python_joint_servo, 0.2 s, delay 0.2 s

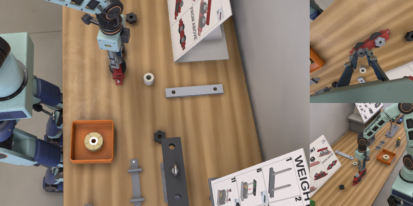R joints 25 16 41 130 -18 38 -135, 375 68 74, 1 -1 -100, 29 96 -1, 29. Torso joints 374. Base. Camera 426 -569 1183, 5 39 -92, 100 -10 1
arm.servo_j([0.442, 0.280, 0.708, 2.276, -0.311, 0.669, -2.356])
arm.gripper.move(0.029)
torso.move(0.374)
base.move(0.000, 0.000, 0.000)

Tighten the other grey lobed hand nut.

arm.servo_j([0.282, 0.249, 0.527, 2.277, -0.221, 0.655, -1.583])
arm.gripper.move(0.019)
